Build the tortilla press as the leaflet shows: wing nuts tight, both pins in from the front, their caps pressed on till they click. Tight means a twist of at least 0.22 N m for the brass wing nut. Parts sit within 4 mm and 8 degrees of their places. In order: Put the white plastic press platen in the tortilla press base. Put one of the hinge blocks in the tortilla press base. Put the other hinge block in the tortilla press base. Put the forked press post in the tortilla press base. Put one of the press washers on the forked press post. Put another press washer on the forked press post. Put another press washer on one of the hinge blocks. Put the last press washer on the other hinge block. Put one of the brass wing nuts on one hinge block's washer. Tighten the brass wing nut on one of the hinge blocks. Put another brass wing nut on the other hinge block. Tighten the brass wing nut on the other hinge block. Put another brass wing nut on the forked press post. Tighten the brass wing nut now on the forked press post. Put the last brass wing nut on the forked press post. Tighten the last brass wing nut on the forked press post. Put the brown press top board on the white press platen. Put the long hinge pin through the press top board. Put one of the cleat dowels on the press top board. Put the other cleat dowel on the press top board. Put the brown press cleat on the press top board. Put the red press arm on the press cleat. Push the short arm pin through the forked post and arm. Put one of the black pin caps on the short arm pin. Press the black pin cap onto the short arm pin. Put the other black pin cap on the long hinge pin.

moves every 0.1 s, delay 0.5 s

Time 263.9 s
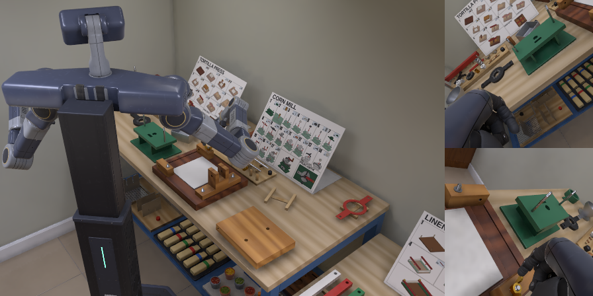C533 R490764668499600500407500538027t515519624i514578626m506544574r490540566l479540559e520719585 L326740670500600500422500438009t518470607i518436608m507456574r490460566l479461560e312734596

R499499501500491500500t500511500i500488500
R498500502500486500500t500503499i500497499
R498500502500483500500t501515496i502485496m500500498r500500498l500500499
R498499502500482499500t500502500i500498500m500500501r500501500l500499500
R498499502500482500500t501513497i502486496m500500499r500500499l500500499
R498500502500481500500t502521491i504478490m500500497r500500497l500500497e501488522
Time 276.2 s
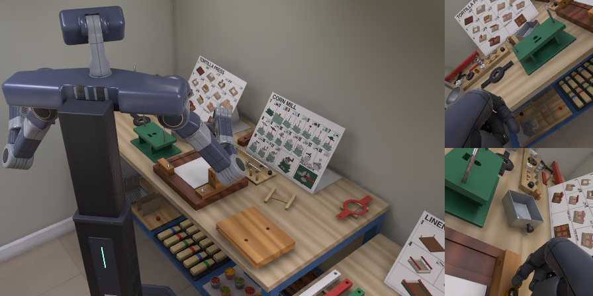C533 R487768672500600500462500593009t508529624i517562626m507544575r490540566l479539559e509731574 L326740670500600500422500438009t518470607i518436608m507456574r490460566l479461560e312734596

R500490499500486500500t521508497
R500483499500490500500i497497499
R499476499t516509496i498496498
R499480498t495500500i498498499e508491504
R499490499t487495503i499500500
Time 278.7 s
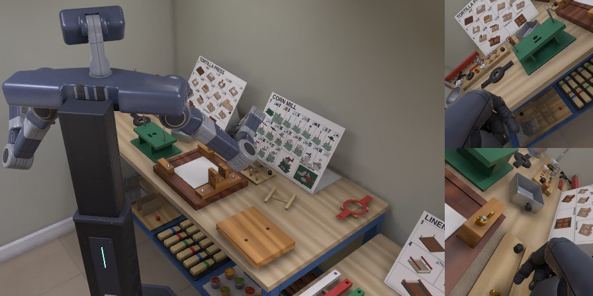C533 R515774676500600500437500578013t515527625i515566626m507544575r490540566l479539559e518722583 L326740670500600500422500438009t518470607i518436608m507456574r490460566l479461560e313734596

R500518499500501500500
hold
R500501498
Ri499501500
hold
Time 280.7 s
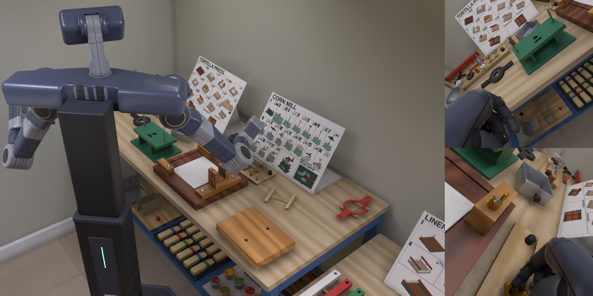C533 R515785676500600501438499578002t515535624i516560626m507544572r490540563l479539557e515725584 L326740670500600500422500438009t518470607i518436608m507456574r490460566l479461560e313734596

R470458499m500500497r500501497l500500498e508490499
R463464499t501508497i501491496m500500497l500501498e507492502
R458470499t501509497m500500497e504495505
R454475500t502510496i502490496r500501499e501498508
R453478500t502511496m500501498l500501499e499498512
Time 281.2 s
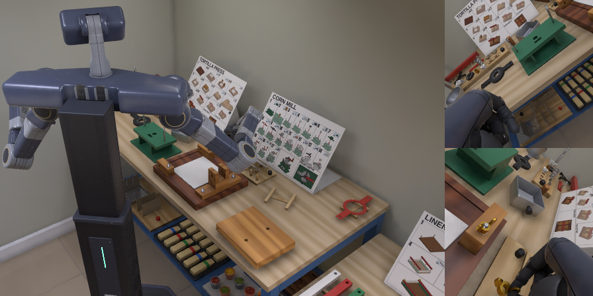C533 R509768676500600500438500578000t515540623i517554624m507544567r490540559l479540553e518722581 L326740669500600500422500438009t518470607i518436608m507456574r490460566l479461560e312734596

R451482499r499501499e498499515
R450486499r499501499e497500518
R449489499i501489496e496501521
R448491499e494501524
R448494499500501501500e491502526
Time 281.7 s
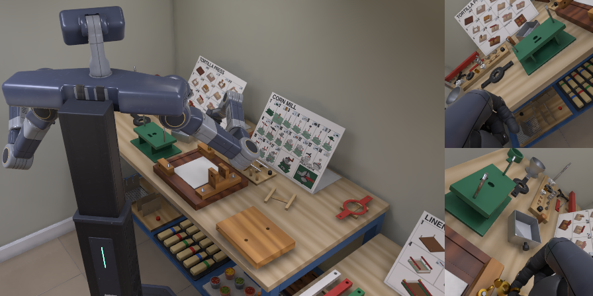C533 R489754676500600500438500578000t515540623i517553624m507544564r490542557l478541551e520719583 L326740670500600500422500438009t518470607i518436608m507456574r490460566l479461560e312734596

R448497499e488502528
R448499499
R449502499
R454504499
R465506499
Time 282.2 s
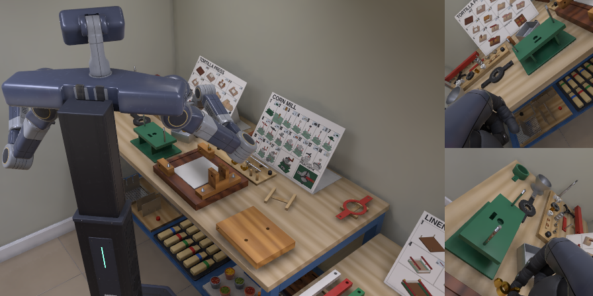C533 R458747676500600500438500579000t515540623i516553625m507545562r490542556l478542551e517720596 L326740670500600500422500438009t518470607i518436608m507456574r490460566l479461560e312734596

R478506499
hold
hold
hold
hold
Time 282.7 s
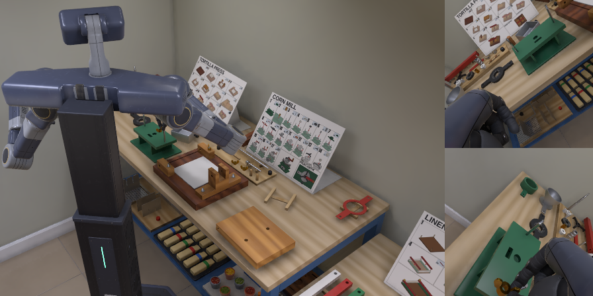C533 R433749676500600500438500579000t515540623i516553625m507545562r490542556l478542551e508722610 L326740670500600500422500438009t518470607i518436608m507456574r490460566l479461560e312734596

R500500499
hold
B493497500
B481490499
B468483498
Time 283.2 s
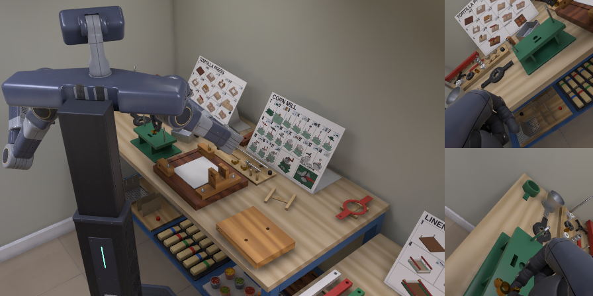C533 R431750676499600500438500579000t515540623i516553625m507545562r490542556l478542551e507722611 L326740670500600500422500438009t518470607i518436608m507456574r490460566l479461560e312734596

R504497492501500500500 B458478498
R504497493 B451476498
B450475498
B455477498
B465482498
B477489498
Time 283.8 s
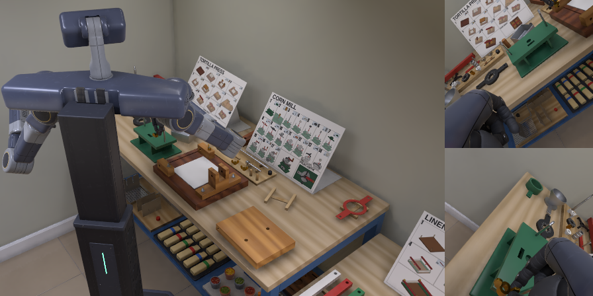C533 R436750664500600500439500579000t515540623i516553625m507545562r490542556l478542551e512723597 L331740657500600500421500438009t518470607i518436608m507456574r490460566l479461560e318734583

B490495499
hold
hold
hold
hold
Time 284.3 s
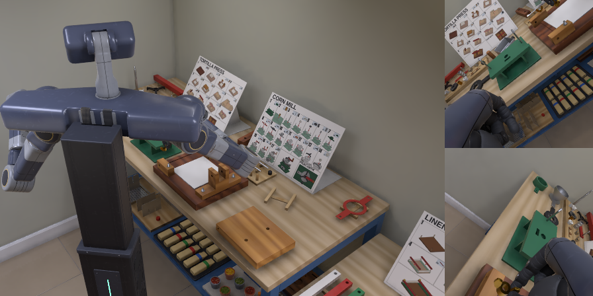C533 R446749639500600501439499579000t515540623i516553625m507545562r490542556l478542551e520722574 L341739634500600500421500439009t518470607i518436608m507456574r490460566l479461560e326734562

hold
hold
hold
hold
hold
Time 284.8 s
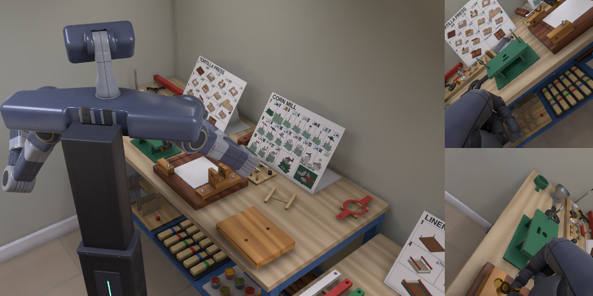C533 R445750640500600500439500579000t515540623i516553625m507545562r490542556l478542551e521722574 L340740635500600500421500439009t518470607i518436608m507456574r490460566l479461560e326734561

R500513500t501510497i502488495r500501500
R501526500
R501529499
R501525499
R500515499
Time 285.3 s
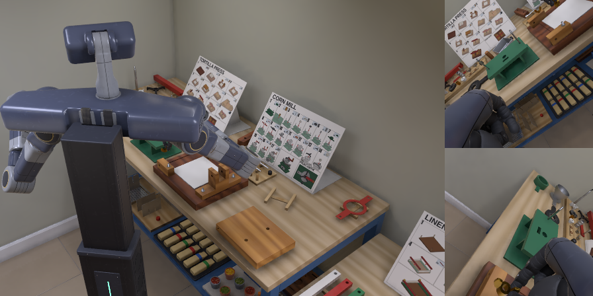C533 R445750640500600500439500579000t515540623i516553625m507545562r490542556l478542551e521722574 L340740635500600500421500439009t518470607i518436608m507456574r490460566l479461560e326734561

hold
R501500499
R501499499
hold
hold
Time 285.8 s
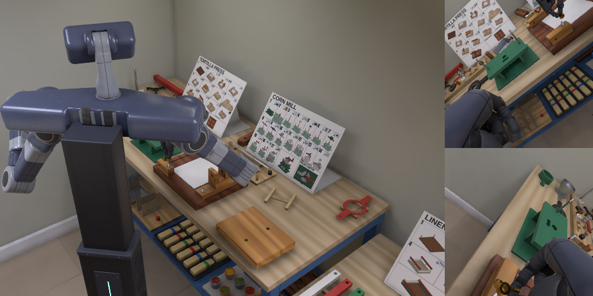C533 R445762640500600500439500579000t515539624i517552625m507545562r490543556l478542551e518728568 L341740634500600500421500439009t518470607i518436608m507456574r490460566l479461560e326734561

R503500501500500503500
R506500504501500505500
R508500505501500505500
R507500504501500505500
hold
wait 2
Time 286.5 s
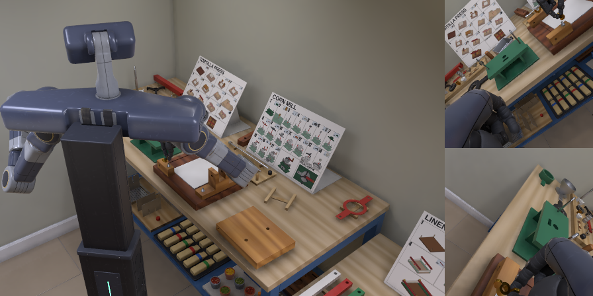C533 R446763641497600500439498579000t515539624i517552625m507545562r490543556l478542551e519728567 L340740634500600500421500439009t518470607i518436608m507456574r490460566l479461560e326734561

hold
hold
R501500498
hold
hold
hold
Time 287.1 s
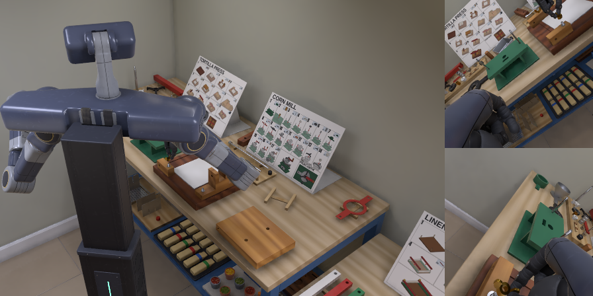C533 R448763643492600501440494579000t515539624i517552625m507545562r490543556l478542551e519729565 L340740634500600500421500439009t518470607i518436608m507456574r490460566l479461560e326734561

R499502500501500495500e501495510
R498505501502500490500
R498506500501500492500
R500506499
R501506499
R501505499
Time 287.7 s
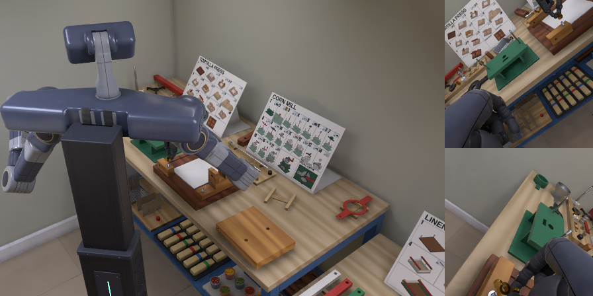C533 R448763643495600502439496579000t515539624i517552625m507545562r490543556l478542551e520728566 L341740634500600500421500439009t518470607i518436608m507456574r490460566l479461560e326734561

R501503500
R501503501
R500503500
R500504499
R501505498
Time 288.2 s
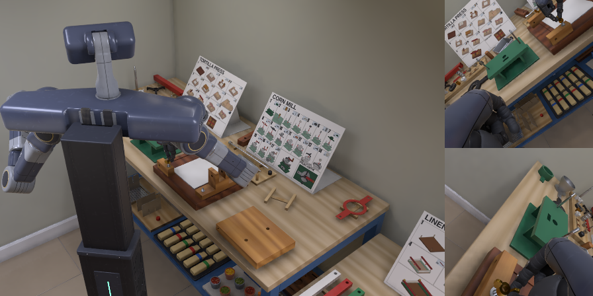C533 R448767643502600502439499579000t515539624i517552625m507545562r490543556l478542551e519728568 L340740634500600500421500439009t518470607i518436608m507456574r490460566l479461560e326734561

R501504499t502512496i502490496
R501502499
hold
hold
Rt502509497i501493497
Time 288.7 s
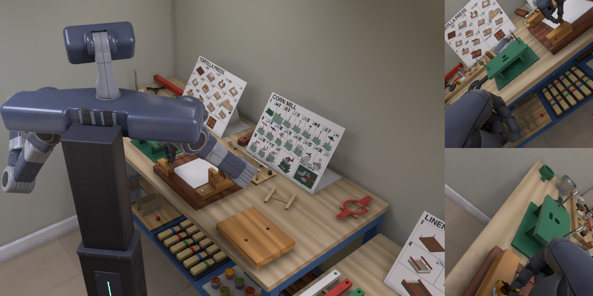C533 R448769643502600502439499579000t515539624i517552624m507545562r490543556l478542551e518729567 L340740634500600500421500439009t518470607i518436608m507456574r490460566l479461560e326734561

Rt500503499i500498499
Rt500499500i500501500
Rt500498500i500502500
Rt500497500i500503500
Rt500496500i500504500
Rt500488500i499514501m500499505r500498503l500498504
Rt500484500i498518501m500499504r500499503l500499503
Ri498516501m500499508r500498506l501498506
Rm499500506r500499504
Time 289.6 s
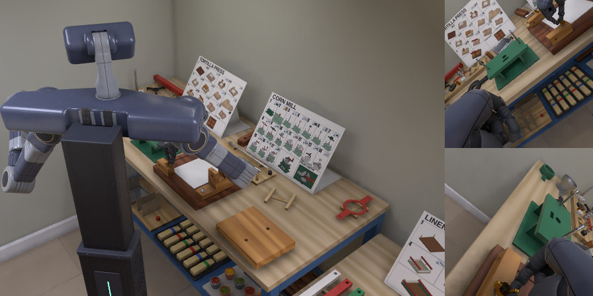C533 R448770643502600503439499579000t515537624i517554624m507545562r490543556l478542551e518729567 L340740634500600500421500439009t518470607i518436608m507456574r490460566l479461560e326734561

Rm499500506l500500503
Rm500500504r500500502l500500502
Rm500500502r500500502
Rm500500501r500500502
Rr500500502l501500501
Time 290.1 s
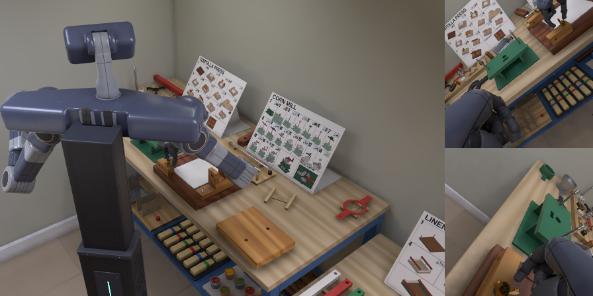C533 R448770643502600503439499579023t515521624i515573626m507544569r490541561l478540555e518729567 L340740634500600500421500439009t518470607i518436608m507456574r490460566l479461560e326734561

hold
Rl501500501
Rr500499501
hold
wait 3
R501499500
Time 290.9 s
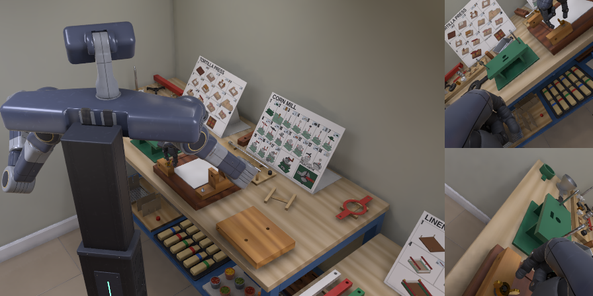C533 R448770643502600503439499579025t515519624i515575626m506544574r490540566l479539559e518729567 L341740634500600500421500439009t518470607i518436608m507456574r490460566l479461560e326734561

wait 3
R503497491499500501500
R505495485498500502500
R504497487
R503499492
R505500494
R508500495
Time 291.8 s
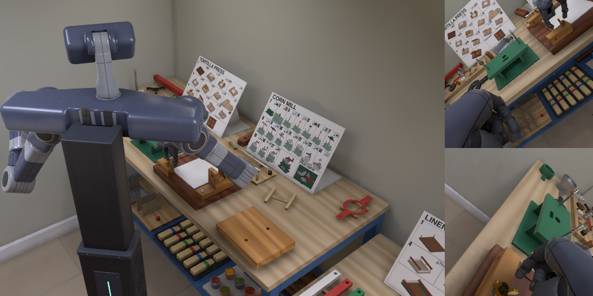C533 R448769642502600502439499579025t515519624i515575626m506544574r490540566l479539559e518729566 L340740634500600500421500439009t518470607i518436608m507456574r490460566l479461560e326734561

R509499495
R509499493
R509500491i500496499
R507500490i500494499
R504500489i500493499
